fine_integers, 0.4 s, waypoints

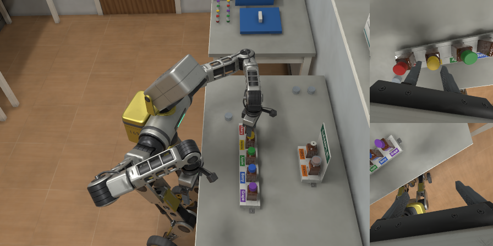R 281 -291 326, 0 0 -100, 0 -100 0, 110. L 371 170 137, 0 0 -100, -11 -99 0, 46. Base. Camera 588 -893 1469, -30 58 -76, 92 37 -8
28079,-29070,32584,31413,-6,23,11000,37081,16995,13665,-31350,1708,50,4593,0,0,0

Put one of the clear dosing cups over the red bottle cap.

28065,-29029,32565,31418,-11,9,11000,37194,16522,11251,-31388,1064,-62,4593,-6,14,3
